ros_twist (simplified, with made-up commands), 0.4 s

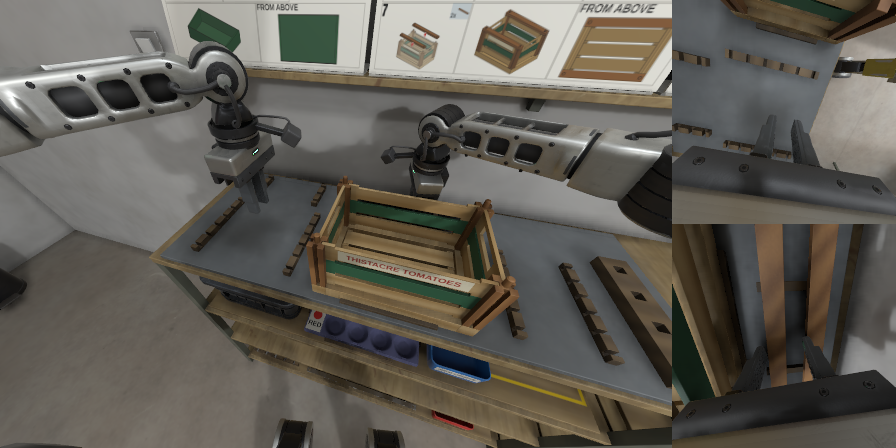R 569 -155 60, 11 -3 -99, 99 -1 11, 50. L 446 184 153, 0 0 -100, -98 21 0, 22. Base. Camera 122 7 425, 71 6 -70, 8 -100 0

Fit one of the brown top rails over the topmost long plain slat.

right_twist: {linear: {x: -0.015, y: 0.017, z: -0.003}, angular: {x: 0.08, y: 0.22, z: -0.39}}
right_gripper: {position: 0.050}
left_twist: {linear: {x: 0.000, y: 0.000, z: 0.000}, angular: {x: 0.00, y: 0.00, z: 0.00}}
left_gripper: {position: 0.022}
cmd_vel: {linear: {x: 0.000, y: 0.000}, angular: {z: 0.000}}
